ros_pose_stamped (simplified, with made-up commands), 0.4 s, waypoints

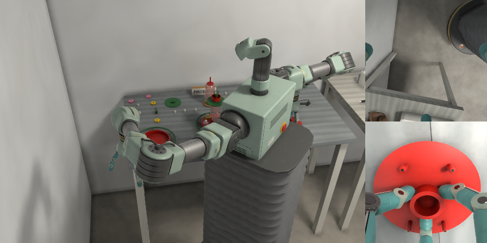R 75 -556 25, 0 -1 -100, -15 99 0, 38, tips 0 -25 146, 23 14 146, -24 14 146. L 303 421 317, 0 0 -100, 0 -100 0, 142, tips 0 82 147, 71 -41 147, -71 -41 147. Base. Camera -492 1156 1352, 48 -63 -61, -81 -59 -2
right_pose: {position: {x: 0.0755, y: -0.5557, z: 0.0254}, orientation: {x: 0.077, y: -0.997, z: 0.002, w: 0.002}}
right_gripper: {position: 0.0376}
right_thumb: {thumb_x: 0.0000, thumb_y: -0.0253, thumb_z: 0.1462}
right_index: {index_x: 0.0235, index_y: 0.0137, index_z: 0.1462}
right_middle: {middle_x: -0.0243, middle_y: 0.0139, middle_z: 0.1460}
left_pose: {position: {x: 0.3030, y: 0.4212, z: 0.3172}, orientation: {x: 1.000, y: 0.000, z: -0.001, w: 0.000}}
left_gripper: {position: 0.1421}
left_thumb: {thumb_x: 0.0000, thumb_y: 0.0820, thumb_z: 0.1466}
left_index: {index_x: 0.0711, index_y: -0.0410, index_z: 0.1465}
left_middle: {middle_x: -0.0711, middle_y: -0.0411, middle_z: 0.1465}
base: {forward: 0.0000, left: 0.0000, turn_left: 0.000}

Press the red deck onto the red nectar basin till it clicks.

right_pose: {position: {x: 0.0839, y: -0.5513, z: 0.0570}, orientation: {x: 0.081, y: -0.997, z: 0.002, w: 0.002}}
right_gripper: {position: 0.0226}
right_thumb: {thumb_x: 0.0000, thumb_y: -0.0039, thumb_z: 0.1360}
right_index: {index_x: -0.0023, index_y: -0.0010, index_z: 0.1318}
right_middle: {middle_x: 0.0020, middle_y: -0.0008, middle_z: 0.1317}
left_pose: {position: {x: 0.3030, y: 0.4212, z: 0.3172}, orientation: {x: 1.000, y: 0.000, z: 0.000, w: 0.000}}
